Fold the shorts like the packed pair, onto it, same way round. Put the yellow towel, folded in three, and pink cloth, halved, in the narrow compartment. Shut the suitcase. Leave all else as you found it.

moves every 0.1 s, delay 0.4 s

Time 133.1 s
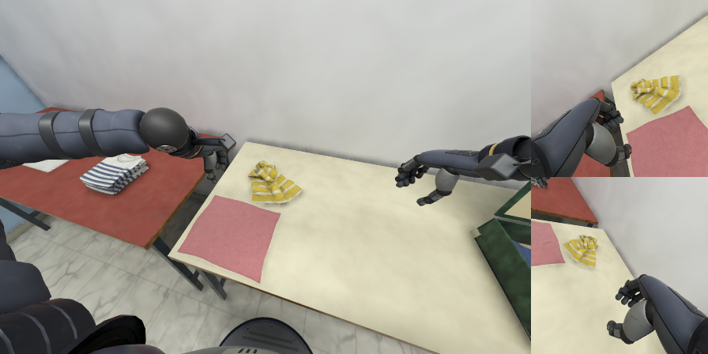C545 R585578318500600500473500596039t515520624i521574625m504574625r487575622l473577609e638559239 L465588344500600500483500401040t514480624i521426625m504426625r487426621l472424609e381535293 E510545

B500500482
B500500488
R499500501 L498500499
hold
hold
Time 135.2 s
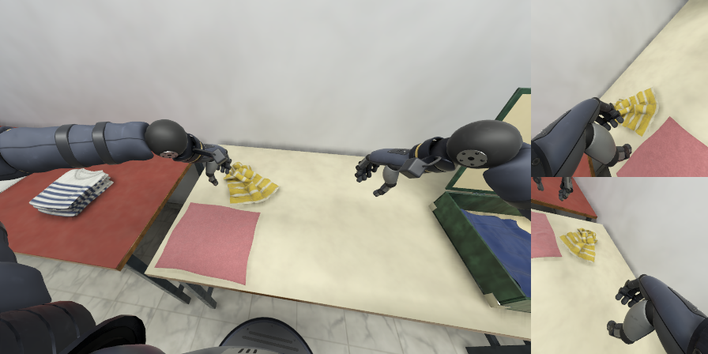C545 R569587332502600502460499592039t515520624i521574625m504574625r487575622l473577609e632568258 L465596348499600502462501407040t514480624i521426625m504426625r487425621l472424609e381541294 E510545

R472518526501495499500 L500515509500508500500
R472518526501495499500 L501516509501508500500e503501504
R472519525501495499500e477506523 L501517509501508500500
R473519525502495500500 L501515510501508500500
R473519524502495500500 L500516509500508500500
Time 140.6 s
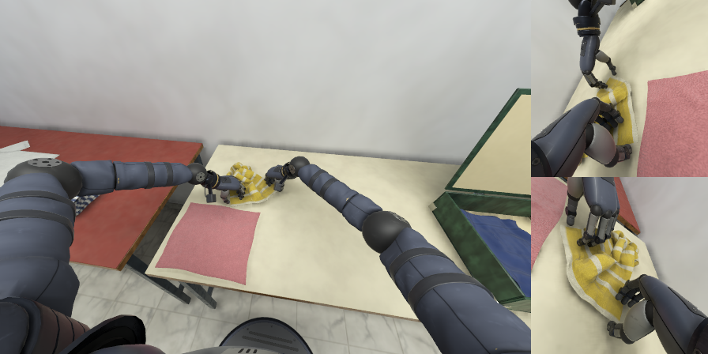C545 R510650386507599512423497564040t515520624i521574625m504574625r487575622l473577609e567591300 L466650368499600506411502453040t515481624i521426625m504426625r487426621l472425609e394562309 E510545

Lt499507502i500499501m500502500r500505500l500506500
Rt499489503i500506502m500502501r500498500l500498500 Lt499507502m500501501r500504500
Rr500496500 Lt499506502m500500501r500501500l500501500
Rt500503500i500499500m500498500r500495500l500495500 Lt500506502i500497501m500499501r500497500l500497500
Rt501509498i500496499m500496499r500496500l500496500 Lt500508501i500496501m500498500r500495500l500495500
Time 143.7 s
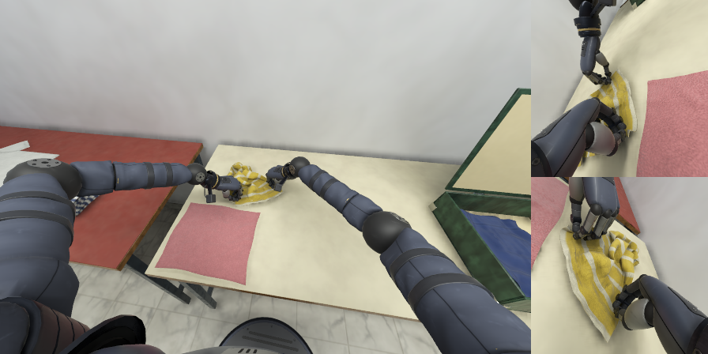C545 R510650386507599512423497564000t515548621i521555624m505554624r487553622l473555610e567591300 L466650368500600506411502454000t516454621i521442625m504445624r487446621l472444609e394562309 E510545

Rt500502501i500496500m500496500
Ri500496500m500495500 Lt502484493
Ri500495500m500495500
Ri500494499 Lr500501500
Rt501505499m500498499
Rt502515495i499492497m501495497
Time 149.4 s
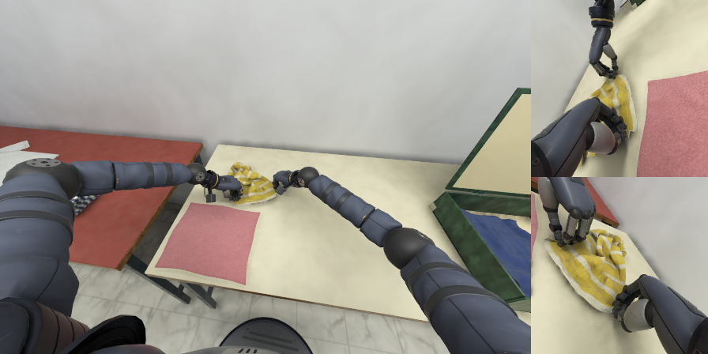C545 R514650380493599510444488582000t517546621i522557625m504554624r487551622l472553610e579597293 L466649368500600506411502454000t516454621i522442625m504446624r487448621l472447609e394562309 E510545

R501496501500501499500 L500497501
R502490501 L500491502
R502485501500501499500 L501485503500500499500i499515494
R503481500500501499500 L501482502t502485493
R503478501501501499500 L501479502r500501500
R503478501 L501477503t499509505i499502501m500499503r500503500l500504500
R503478500500501499500 L501477504t499507505i498503501m500501503r500505500
R504476500 L501476504i499505500r501500500l501500500e499489500
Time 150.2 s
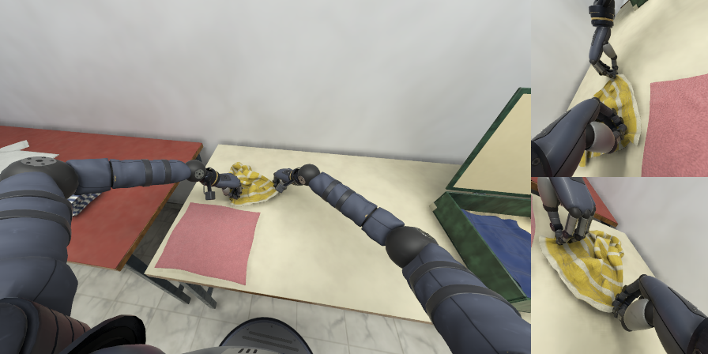C545 R515646380494599510445488582000t517547621i522557626m504554624r487551622l472553610e580596293 L466646368500600506411503454000t516450620i522444625m504448623r487448621l472447609e393561308 E510545

R504475500500501499500 L502476503t500497499i499507498m500502499r500498500e500487501
R505477500500501499500 L502477503t501493498i499507498m500502499r500497500
R503485500 L502486502t500497499i499504499
Lt501497499
L500501500t501498499
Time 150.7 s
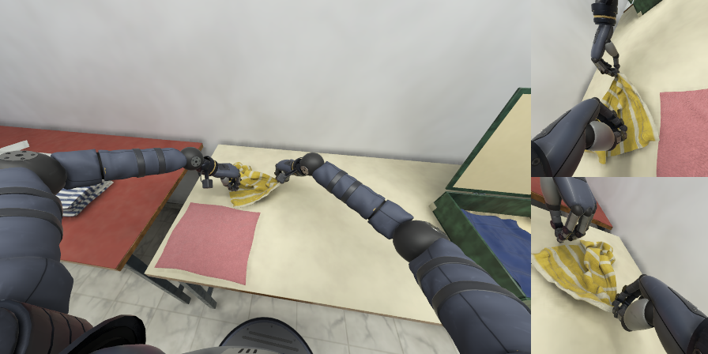C545 R516634381496599511446489583000t517547621i522557626m504554624r487551622l472553610e584592294 L466634370500600506411503454000t515456625i521445626m504449626r487452621l472450609e392556307 E510545

R500500500 L500500500
hold
hold
hold
hold
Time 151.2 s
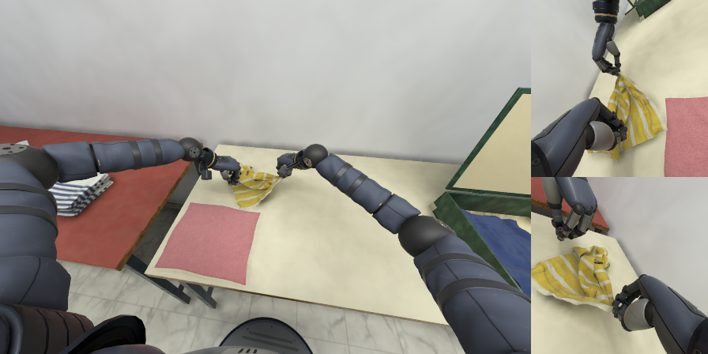C545 R518627381497599511446489584000t517547621i522557626m504554624r487551622l472553610e585589295 L467627371500600506411503454000t515456624i521446626m504449625r487449621l473448609e391553307 E510545

Li500503499
Lt500497499
R503501500500501500500 L501500499500497500500t500499499i500502499m500499500r500499500l500498500
R507503500500503500500 L503499498500494500500t500501500i500501499r500498500
R511504500499503501500 L504498497500492500500t500508500i500492501m500493500r500493500l500495500
R513505501499503501500 L505497497500492499500t500504500i500499499m500497500r500497500l500497500
R515506501499504500500 L505497497500492499500t501508500i500494499m500492500r500493500l499492500
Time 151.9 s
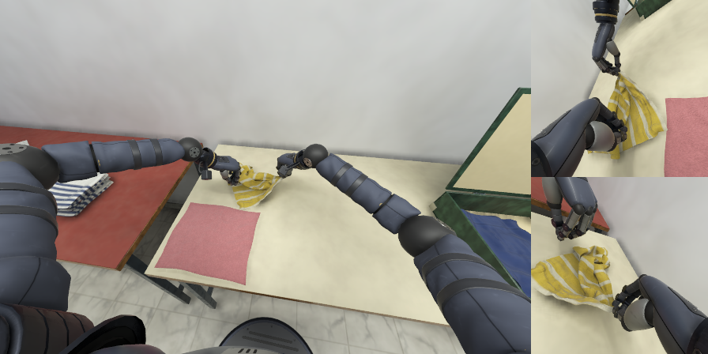C545 R518627381497599511446489584000t517547621i522557626m504554624r487551622l472553610e585589295 L467627371500600506412503453000t515457624i521447626m504450625r487449621l473448609e391553307 E510545

R515506501499504500500 L505498497500492500500t500502500i500500499m500497500r500498500l500496500
R516506501499503500500 L506498496500492500500t500506500i500494500m500494500r500494500l500493500
R517507501500503500500 L506497496500492499500t500503500i500497500m500497500r500497500l500497500e503494502
R517507501500503501500 L506497495500492499500t500506500i500495500m500495500r500495500l500495500e503494502
R517506501499503501500 L506497495500492500500t500502500i500498500m500498500r500498500l500498500
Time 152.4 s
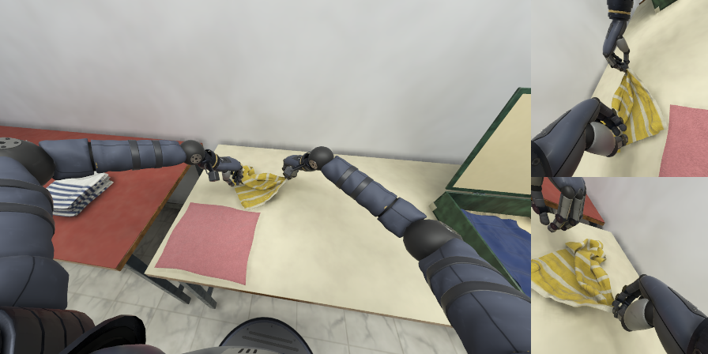C545 R524630381497599510451490587000t517547621i522557626m504554624r487551622l472553610e588590294 L469626370500600506419504442004t515463624i521444625m504444625r487443621l473442609e391550307 E510545

R518506500499504500500 L507497495499492500500t500505500i500495500m500495500r500495500l500496500
R517506499499504500500 L507497496499492499500t500502500i500497500m500497500r500497500
R517506499499503500500 L507497496500492499500t500505500i500495500m500495500r500495500l500496500
R517505499500503500500 L507497495500492499500t500503500i500498500m500498500r500498500
R517504498500503500500 L507497495500492500500t500504500i500496500m500496500r500496500l500496500
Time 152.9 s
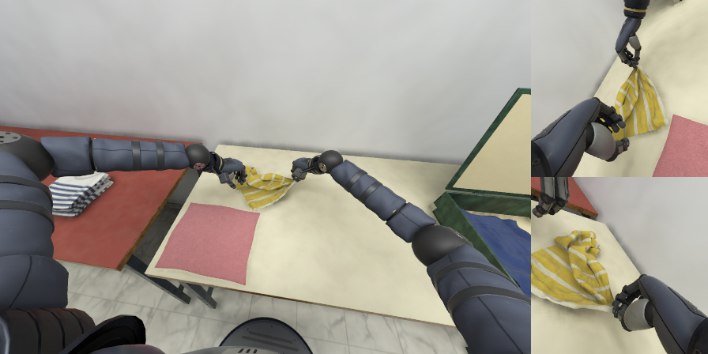C545 R533634382496600509457491590000t517547621i522557626m504554624r487551622l472553610e592591291 L472625368500600506429504430017t515469624i521437625m504437625r487437621l472434609e392547308 E510545

R517504497 L508497495500492500500
R517504497500501500500 L507497495500492500500t500504500i500496500m500496500r500496500l500496500
R518504497500502500500 L507497495500492499500
R519504497500502500500 L506497496500492499500t501504500i500496500m500496500r500496500l500496500
R519504496500502500500 L506497496500492500500i500498500m500498500r500498500
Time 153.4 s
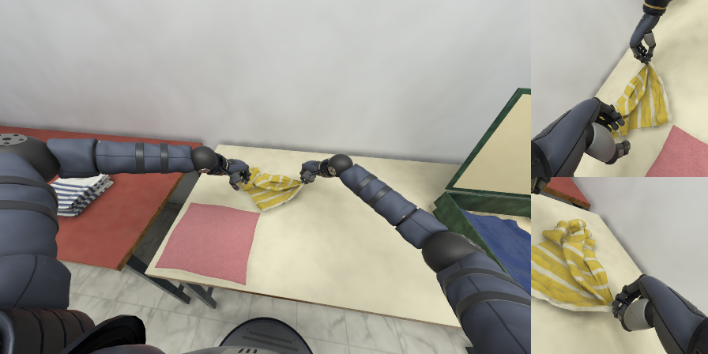C545 R543637381497600508463491592000t517547621i522557626m504554624r487551622l472553610e596592288 L477623365500600505441505419029t514475624i521431625m504431625r487431621l472429609e394549309 E510545

R519504496 L507497496500492500500t500504500i500496500m500496500r500496500l500496500
R518503496500501500500 L507498496500492499500i500498500m500498500r500498500e507498505
R517503496500502500500 L505498496500492499500t500504500i500496500m500496500r500496500l500496500
R517503496500502500500e510497493 L505497496500492500500i500498500m500498500r500498500l500498500
R516502497500502500500 L505497497500492500500t500504500i500496500m500496500r500496500l500497500
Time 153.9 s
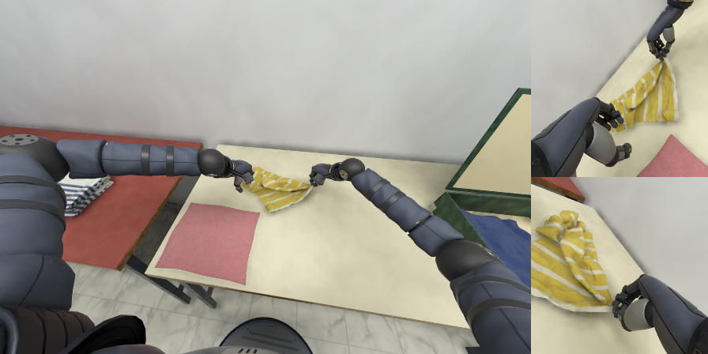C545 R553639379497600508466491594000t517547621i522557626m504554624r487551622l472553610e601593283 L480622363501600505455505411038t515479624i521426625m504426625r487426622l472424610e396550311 E510545

R514502497 L504498497500492499500i500498500m500498500r500498500
R511503497500501500500 L503499497500492499500t500504500i500496500m501496500r500496500l500496500
R510502498500502500500 L503499498499492500500
R506501499 L502499499499495500500m500498500
L501499500500498500500
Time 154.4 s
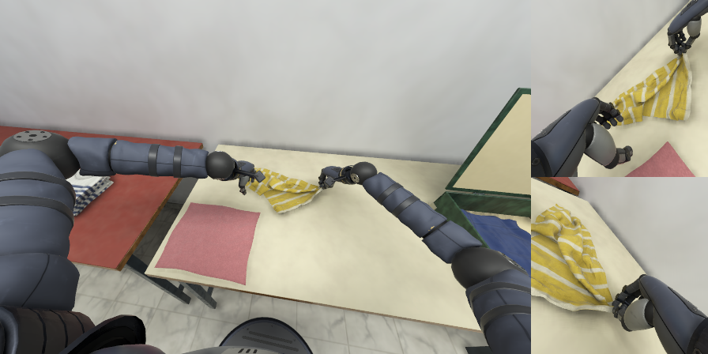C545 R562641378497600508469491595000t517547621i522557626m504554624r487551622l472553610e607592279 L483620361501600506469506405048t515485624i521422625m503421625r487421621l472419610e400550313 E510545

R500500500 L500500500
hold
hold
L505502499
L511506498500498500500l501501500
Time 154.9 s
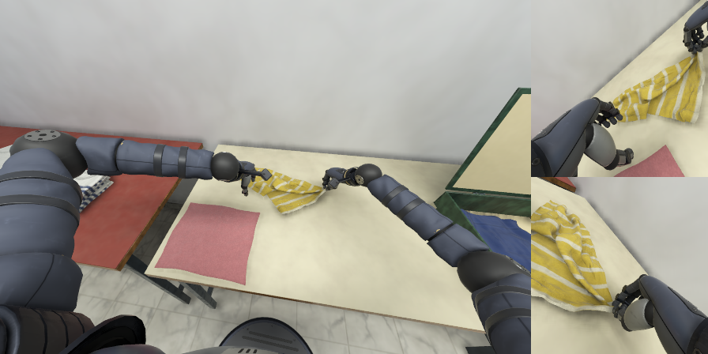C545 R566641377497600508470491595000t517547621i522557626m504554624r487551622l472553610e608593278 L484620360501600505479505402054t515488624i521419625m504418625r487418621l472416610e402551315 E510545

L516508498500497500500
L519509498500497500500i500501500m500501500r500501500
L521511498500498500500
L523512497500498500500t500499500m501500500e525507511
L524512497500497500500m500501500e528506511
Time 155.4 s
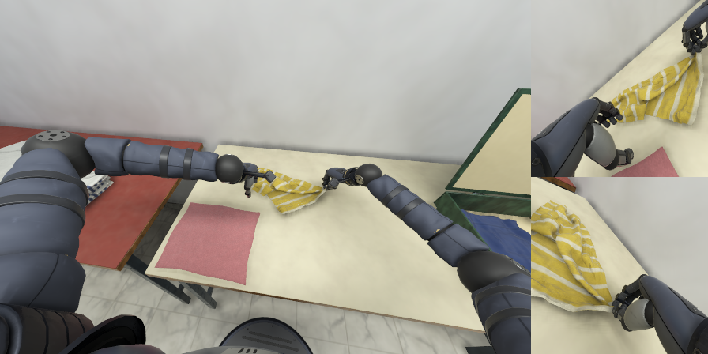C545 R566641377497600508470491595000t517547621i522557626m504554624r487551622l472553610e609593278 L487622360501600505480505402054t515488624i521418625m504418625r487418621l472416610e404552316 E510545

L525512498500497500500m500501500l500501500
L526513497500498500500
L525514496500498500500r500501500
L523513497500497500500i500501500
L521514498500497500500t500499500
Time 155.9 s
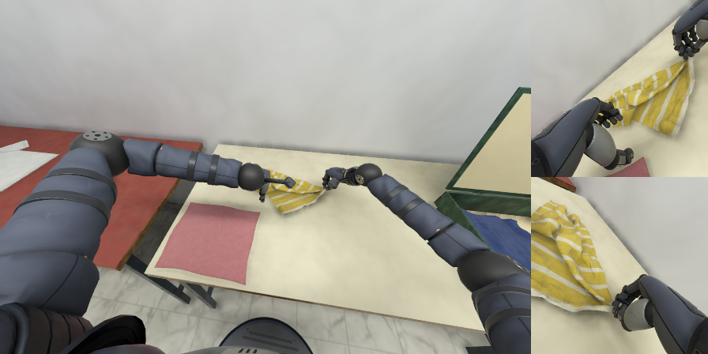C545 R566641377497600508470491595000t517547621i522557626m504554624r487551622l472553610e608592278 L500628359501600505485505401053t515487624i521419625m504419625r487419621l473416610e417555322 E510545

L520514498500498500500e524508503
L517513498500498500500l500501500
L513513498500497500500m500501500
L509513498500497500500
L506513499
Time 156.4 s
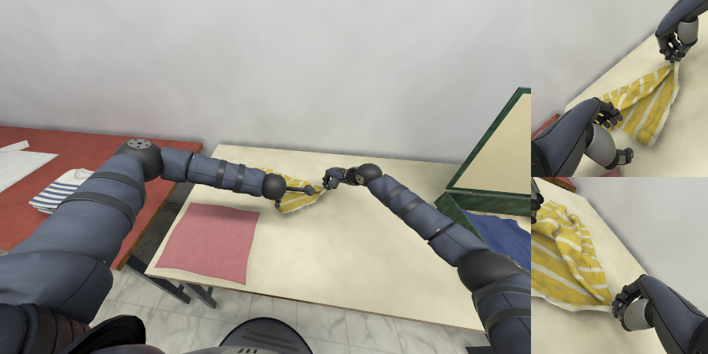C545 R566641377497600508470491595000t517547621i522557626m504554624r487551622l472553610e608592278 L512635357500600504490504401052t515487624i521420625m504420625r487419622l473417610e431562326 E510545

L504513499500499500500
L503513499
L502513500
L501512500500499500500
L501510500
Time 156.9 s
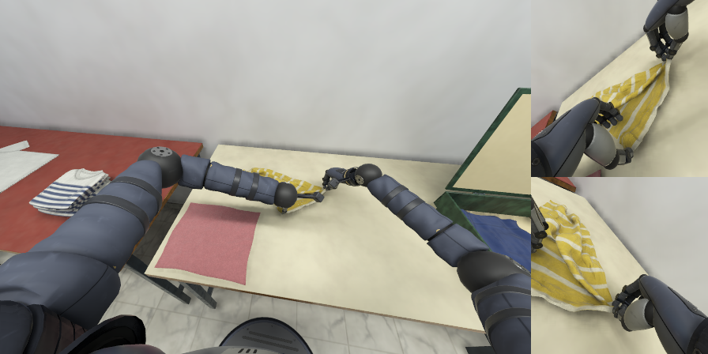C545 R566641377497600508470491595000t517547621i522557626m504554624r487551622l472553610e608593278 L518643357500600504494504400051t515486624i521420625m504421625r487420622l473418610e440567326 E510545

L501507499e503501500
L500504499t500498500i500502500m500502500r500503500l500501500
L500503500t501495500i500503500r500506500l500505500
L499503501501500500500t501485498i500507499m500504499r500506500l500505500
Lt502475496i499512499m500506499r500505500l500505500
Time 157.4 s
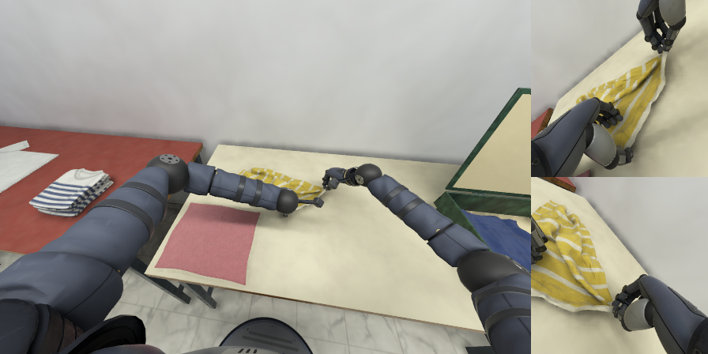C545 R566641377497600508470491595000t517547621i522557626m504554624r487551622l472553610e608593278 L519649357500600504495504400051t515486624i521420625m504421625r487420622l473418610e442572325 E510545

L499503501501500500500t503469492i499515497m500509498r500503500l500504500
R500500500 L500502501502500500500t502478494i500513498m500509499r500505500l500505500
Lt501492498m500507499r500507500l500507500
L500500500501500500500t499505503i500501500m500504500r500508500l500507500
L500500501501500500500t499507504i500500501m500503501r500507500l500507500
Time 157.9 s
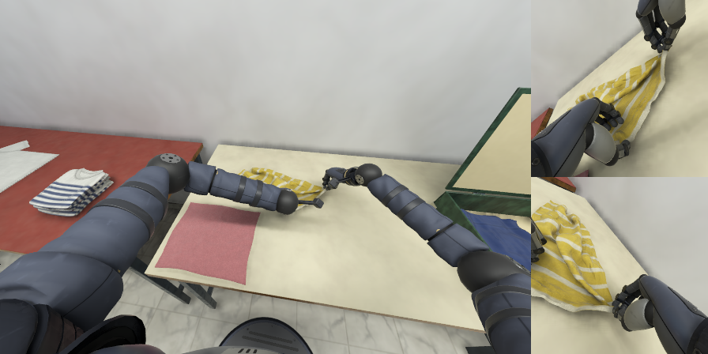C545 R566641377497600508470491595000t517547621i522557626m504554624r487551622l472553610e608593278 L519649357500600505495505400033t515474623i521428625m504425625r487426622l473424610e443572326 E510545

Lt499507503r500505500
L500500501501500500500t500503502m500502501r500503500l500504500
Lt500496499i500504499m500504499r500503500l500503500
L500501500501500500500t500494498i500505499m500504499r500503500l500503500
Lt501486494i500509497m500506498
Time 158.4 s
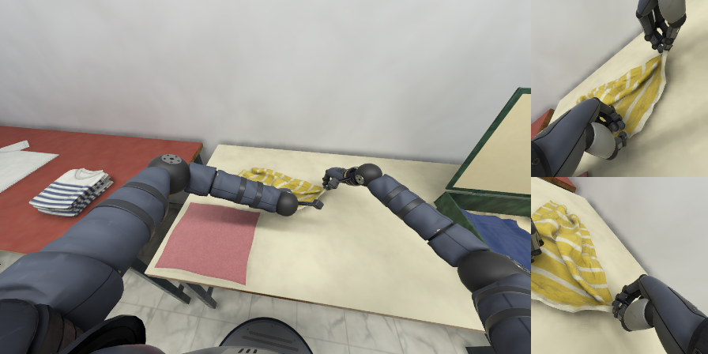C545 R566641377497600508470491595000t517547621i522557626m504554624r487551622l472553610e608592278 L519650357500600507495507400007t516460620i521439623m504436624r487436622l473434610e443572325 E510545

L500500501501500500500t502486494i500509497m500505499r500502500l500502500
L500500501501500500500t502483492i499512496m500506498r500502500
L500500501501500500500t503484493m500505499l500502500
L500501501501500500500t503484492i499514495m500505498r500503500l500503500
L500501501502500500500i499513495m501505499r500503500l500503500
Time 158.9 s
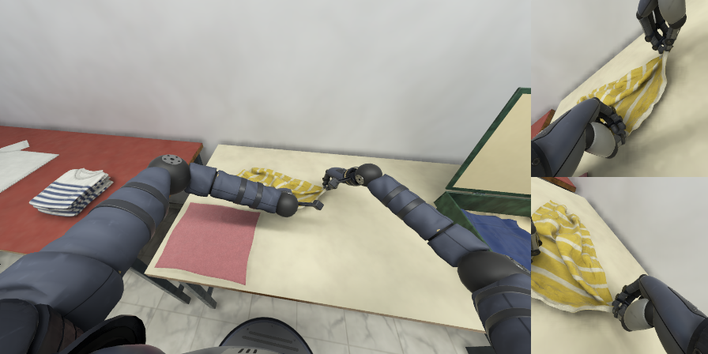C545 R566641377497600508470491595000t517547621i522557626m504554624r487551622l472553610e608592278 L519650358500600509495509401000t516454619i521442623m504442623r487441622l472439610e443572325 E510545

Lt504487494i499514495m501505499r500503500l500503500
Lt504486493
Li500515494m500506498r500502500l500502500
L499501501t504484492i500516494r500502500l500502500
Lm500507498r500502500
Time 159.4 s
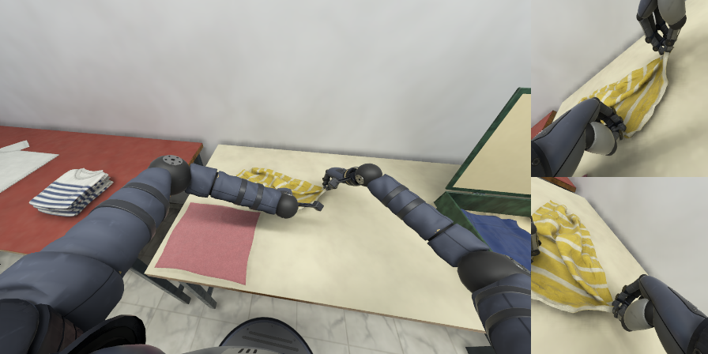C545 R566641377497600508470491595000t517547621i522557626m504554624r487551622l472553610e608592278 L519650358500599511495511401000t515448617i521444624m504445623r487444622l472442610e443573325 E510545

L500501500500500500500r500502500l500502500
Lt504484491i497515493m501507497r500502500
Lt504483491i496516493m501507497l500502500
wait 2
Lt505482490i502519492r500501500
Lm500507497
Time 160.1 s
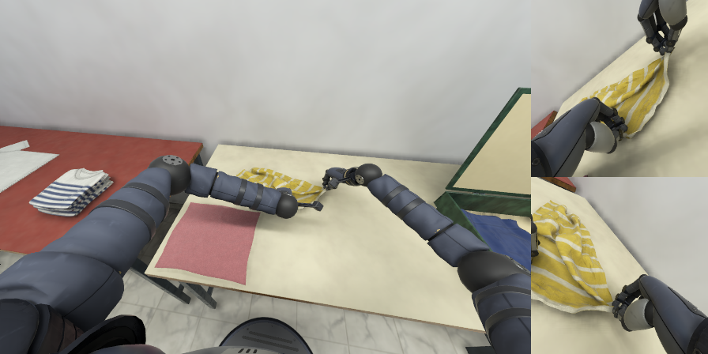C545 R566641377497600508470491595000t517547621i522557626m504554624r487551622l472553610e608592278 L519650359500599512495512401000t515448618i523446624m504447624r487448622l472446610e443573325 E510545

Lt504482490l500501500
Lt503483490m500508496r500501500
Lt503488493i495508496m501506497r500502500l501502499
Li496507497m501505498
R500499500 L500499500
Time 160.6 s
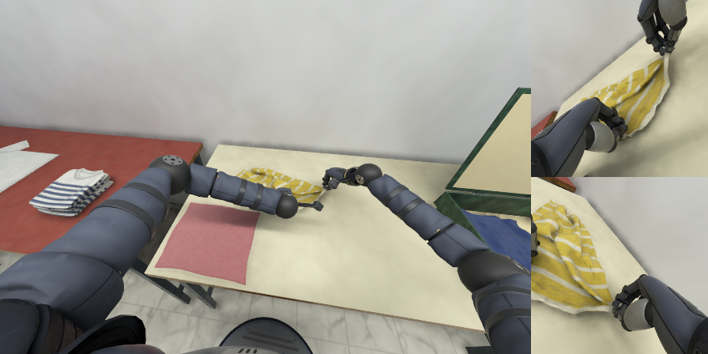C545 R566641377497600508470491595000t517547621i522557626m504554624r487551622l472553610e609592278 L519650359500599512495512401000t516446618i525448624m504447624r487450622l472448610e443573325 E510545

R500498499 L500496500i498510495
R500497499500501500500 L500494501i497510495
R500496499 L501493501
R499496499 L501494500499501499500
L500496499
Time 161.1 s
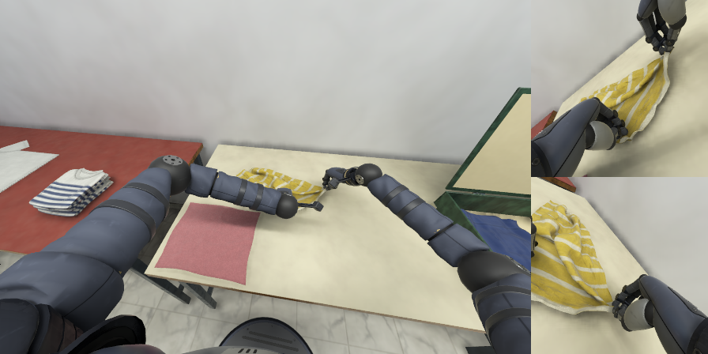C545 R566641377497600508470491595000t517547621i522557626m504554624r487551622l472553610e609592278 L519650358500599512495512401000t515440616i523453622m504451623r487452622l473450609e443573325 E510545

L499499500500500500500
L500500500t504494497i499508497m501504498r500497500l500497500
Lt502502502i500503498m500501499
L500500500t501508505i501499499m500499500
L499499500t500511506i501498499m500498501r500498500l499498501
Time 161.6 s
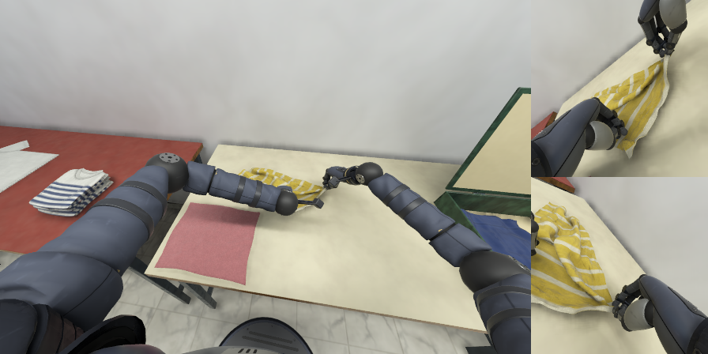C545 R566639376497600508471491595000t517547621i522557626m504554624r487551622l472553610e609592277 L519647358501599511494511401000t514440615i521453622m504451623r487452622l473450609e442571325 E510545

L499497501499501500500t499517508i501495500m500496501r500497500l499497501
L500495501498501500500t498527509i502488502m500489502r500491500l500493500
L500494502498501500500t498525509i502489503m499494502r500496500l500496500
L500495502498501500500t498532508i502485503m499487502r500491500l500493500
L499496502498501500500t497528508i502489503m499493502r500498500l500497500
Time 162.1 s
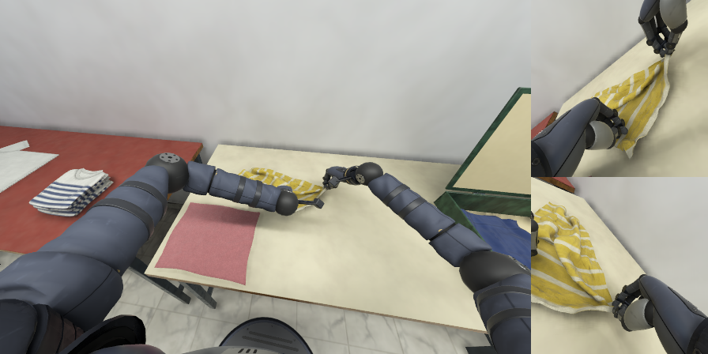C545 R566639376497600508471491595000t517547621i522557626m504554624r487551622l472553610e609592277 L519647359501599511495511401000t514440617i523452622m504450623r487449622l473447609e442571325 E510545

L499498502498501500500t497531507i502486503m499488502r500492500l500492500
L499499502499502500500t499509501i500496501m501497500r500499500l500497500
L500500502499502501500t501510500i499492501m501491500r500491500l500491500
L500500502t502501500i498499501m501499500r500499500l500499500
L500500502499501500500t502508500i498493500m500492500r500491500l500491500
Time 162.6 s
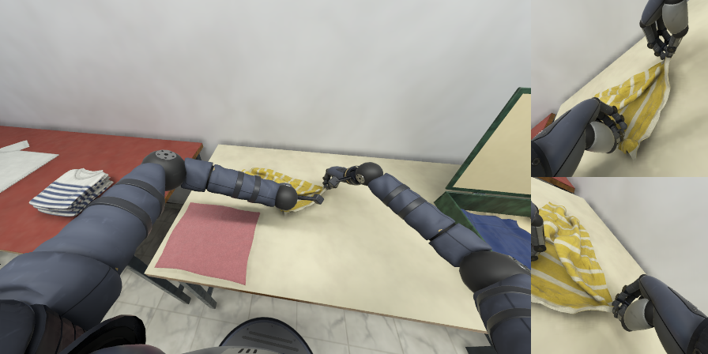C545 R566639376497600508471491595000t517547621i522557626m504554624r487551622l472553610e609592277 L519644359501600508493508401006t513461623i525439624m503440625r487439622l472439609e441569326 E510545

L500501502498501500500t501501500i498500500m500499500r500499500l500498500
L499501503t501509500i499492500m500491500r500491500l500491500
L499501503499501500500t501501500i499499500m501499500r500499500l500499500
L500501502499502500500t501508500i499492500m501491500r500491500l501492500
L500501501t501500500i499500500m501500500r501500500l501500500
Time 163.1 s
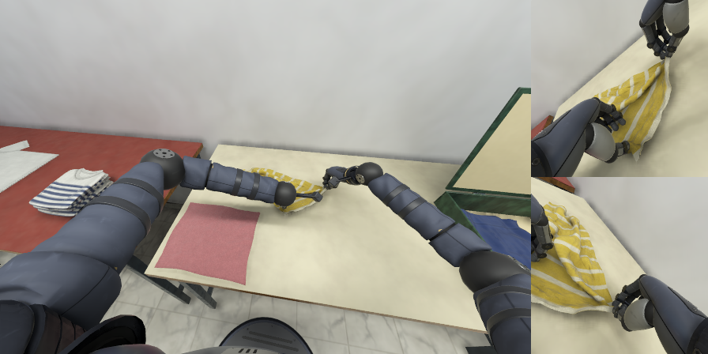C545 R566640376497600508471491595000t517547621i522557626m504554624r487551622l472553610e609592277 L519644360500600505490505401027t513475625i523431625m503433625r487432622l472431610e440569326 E510545

L500501501499501500500t501508500i499492500m500492500r500492500l500492500
L500501501499501500500r500494500
L500502501499501500500
L499503500l500498499
L499504500m500499500
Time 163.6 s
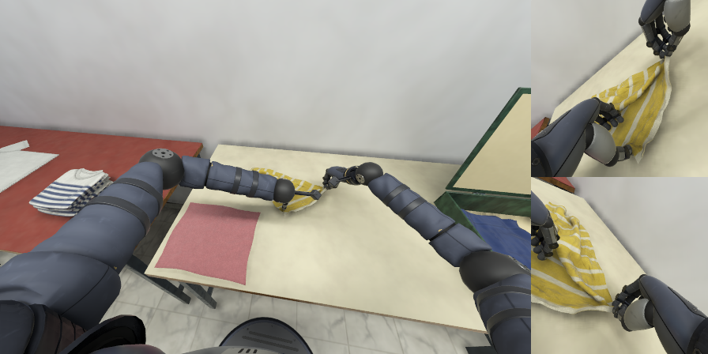C545 R566639376497600508471491595000t517547621i522557626m504554624r487551622l472553610e609592277 L519645362500600503488503401043t515482625i522424625m504424625r487424622l473422610e440569326 E510545

L500506500
L500507500
L500506499
L500505500
L500504500
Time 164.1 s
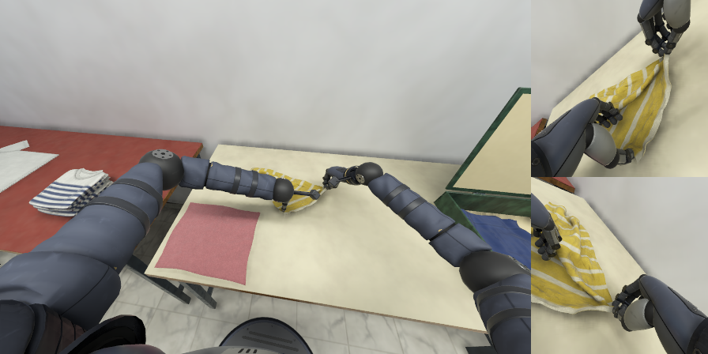C545 R566639376497600508471491595000t517547621i522557626m504554624r487551622l472553610e609592277 L519646362500600502486502401055t515488625i521418625m504418625r487418622l472416609e440569326 E510545

L500503500
hold
Lt500500499
hold
Lt500498500i500502500m500502500r500501500l500501500
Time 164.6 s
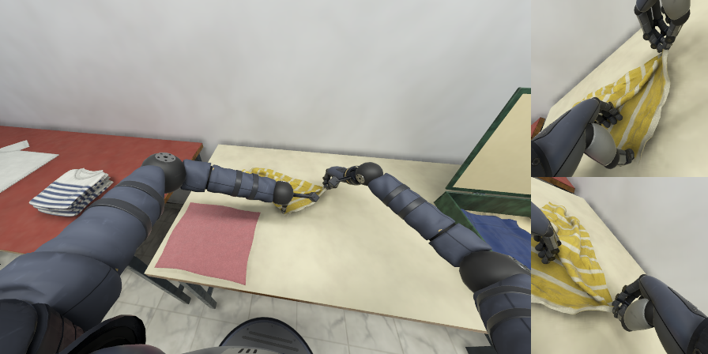C545 R566639376497600508471491595000t517547621i522557626m504554624r487551622l472553610e609592277 L519649362500600502487502401055t515488625i521418625m504418625r487418622l472416609e440571325 E510545

L500502499t500495500m500501500r500506500l500506500
L500502499501500500500t501488500i500506500m500503500
Lt501481498i500509499m500505499r500505500l500505500
Lt502479497i500510499m500506499r500503500l500503500
Lt501483497i500509499m500507499r500505500l500505500
L500501500501500500500t500494499m500505500r500506500l501506500
Lt500501500i500502500r500504500l501504500e502497501
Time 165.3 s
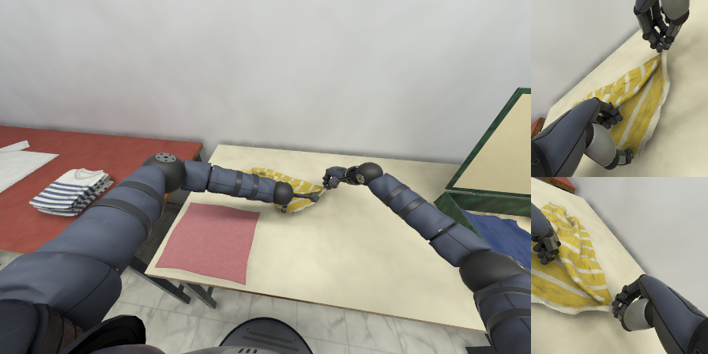C545 R566639377497600508471491595000t517547621i522557626m504554624r487551622l472553610e609592278 L519649362500600502486502401051t515486624i521421625m504420625r487422622l472421609e441571326 E510545

Lt499508502i500498501m500500501r500500499l500500501
Lt499512503i500495501m500498501r500497500l500497500
Li500496501m500500501r500498500l500498500
Lt499509502
L499502500500500500500t499506501i500501500m500502500r500502500l500502500
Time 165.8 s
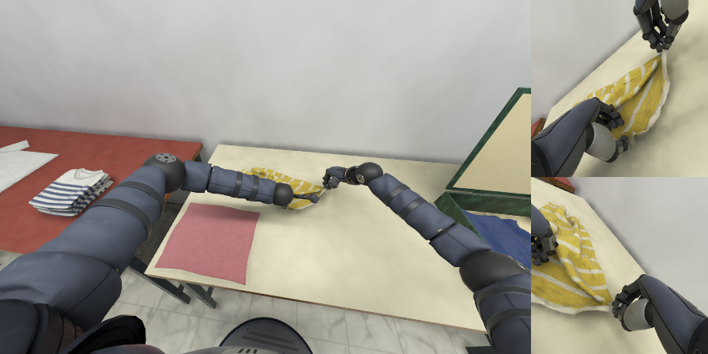C545 R566639376497600508471491595000t517547621i522557626m504554624r487551622l472553610e609592277 L519649362500600503487503401021t516466622i521432624m504428624r487429622l473428609e441571325 E510545

Li500502500m500502500
Lt500502501m500502500
L499503499501500500500t500497500i500502500r500505500l500505500
Lt501489498i500506499m500503499r500505500l500505500
Lt501482495i500510498m500505498r500505500l500505500
Lt501482494i500510497m500506498r500503500l500503500
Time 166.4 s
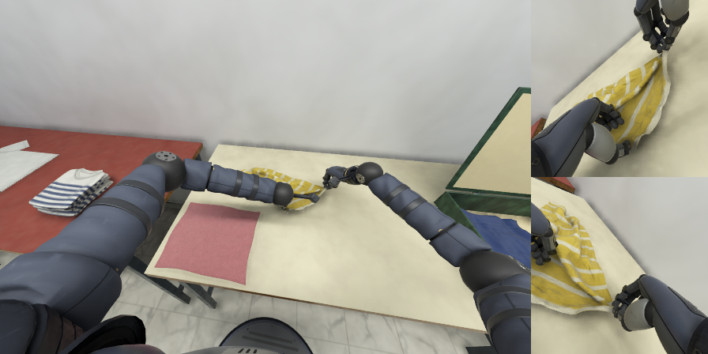C545 R566639377497600508471491595000t517547621i522557626m504554624r487551622l472553610e609592278 L519649362501600503487503401030t515474624i521429625m504429625r487429622l472427609e441570326 E510545

L500501501t501488496i500507498m500505499r500503500l500503500
Lt500495499r500503500l500503500
Lt500500501r500503500
Lt500502502i500501501r500503500l500502500
Lt499505502i500500501m500501501l500503500
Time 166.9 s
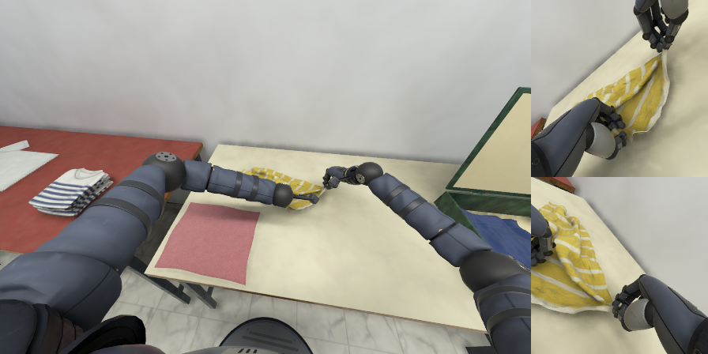C545 R566639376497600508471491595000t517547621i522557626m504554624r487551622l472553610e609592277 L519650362501600504487504401004t516457619i521440623m504435623r487435622l472433609e441571325 E510545

Lt499506502i500498501m500500501r500502500
Lt499506502r500502500l500502500
Lt500506502i500497501
Ll500501500
Lt500504502i500498501
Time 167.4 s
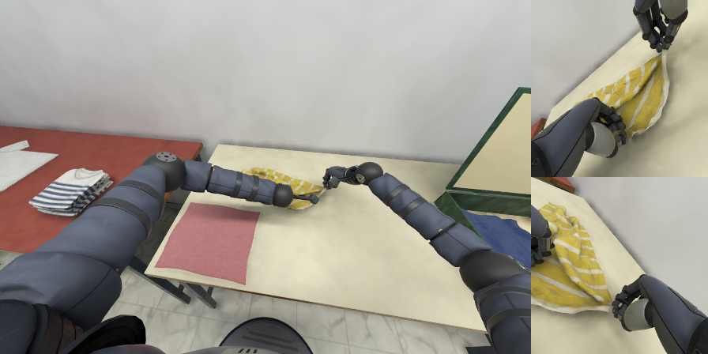C545 R566639376497600508471491595000t517547621i522557626m504554624r487551622l472553610e609592277 L519649362501600504487504401004t516458621i521441624m504438624r487439622l472438609e441571325 E510545

Lm500499501
L500501500501500500500t500504502r500499500l500499500
Li500501501m500502501r500498500l500497500
L500502499501500500500t500498500i500502500m500501500r500501500l500501500
Lt501491497i500506498m500503499r500502500
L499502499501500500500t502484494i500509497m500505498r500503500l500504500
Lt502485494i500508497r500502500
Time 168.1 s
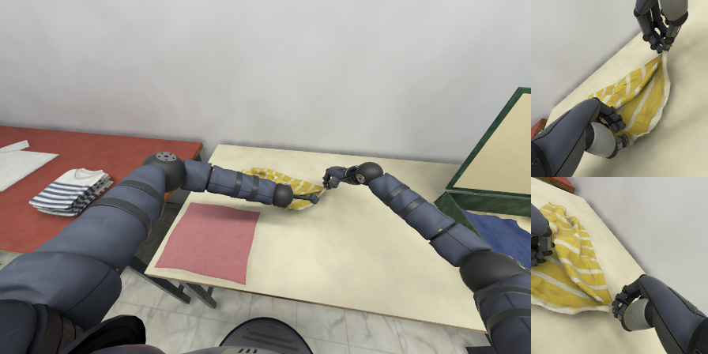C545 R566639376497600508471491595000t517547621i522557626m504554624r487551622l472553610e609592277 L519649362501600505487505401011t515463624i521438625m504436625r487440622l472439609e441571326 E510545

L500501500501500500500
L500501500501500500500
L500501500501500500500i499506498
L500501500501500500500t501489496m500503499r500501500
hold
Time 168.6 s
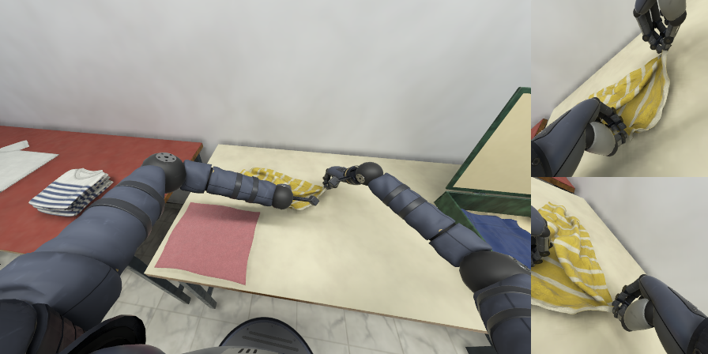C545 R566639376497600508471491595000t517547621i522557626m504554624r487551622l472553610e609592277 L519649362501600507486507401000t516456621i521443624m504440624r487443622l472441609e440571325 E510545

Li500507498
Lm500504499
Lr500501500l501501500
Lt501489495i499508497
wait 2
R500499500 L499499500
